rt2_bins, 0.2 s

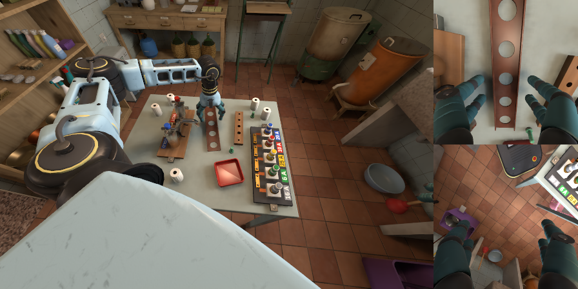R 388 -321 254, 0 0 -100, 38 93 0, 112, tips 19 -66 131, 19 66 131, -19 66 131, -19 -66 131. L 485 335 53, 0 0 -100, 66 -75 0, 69, tips 18 43 131, 19 -43 131, -19 -42 131, -19 42 131. Base. Head 35 57. Camera 111 40 543, 44 31 -84, 57 -82 0

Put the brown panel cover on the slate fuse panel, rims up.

0 128 128 128 128 128 128 0 128 128 128 128 128 128 128 128 128 128 128 128 128 128 122 128 131 128 95 128 128 128 128 128 128 128 128 128 128 128 128 128 128 128 128 128
